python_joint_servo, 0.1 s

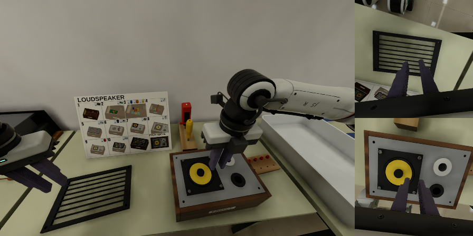R joints 90 52 -77 131 -81 99 83, 324 -179 952, 0 2 -100, -5 -100 -2, 21. L joints 115 70 -107 124 -79 91 -108, 360 299 950, 0 0 -100, -33 95 0, 24. Torso joints 329. Base. Camera 154 -16 1308, 76 -15 -63, -19 -98 0
right.servo_j([1.570, 0.901, -1.345, 2.295, -1.414, 1.723, 1.456])
right.gripper.move(0.021)
left.servo_j([2.012, 1.224, -1.867, 2.170, -1.382, 1.589, -1.884])
left.gripper.move(0.024)
torso.move(0.329)
base.move(0.000, 0.000, 0.000)

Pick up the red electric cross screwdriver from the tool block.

right.servo_j([1.619, 0.825, -1.353, 2.100, -1.403, 1.757, 1.353])
right.gripper.move(0.061)
left.servo_j([2.015, 1.224, -1.865, 2.169, -1.378, 1.593, -1.885])
torso.move(0.327)
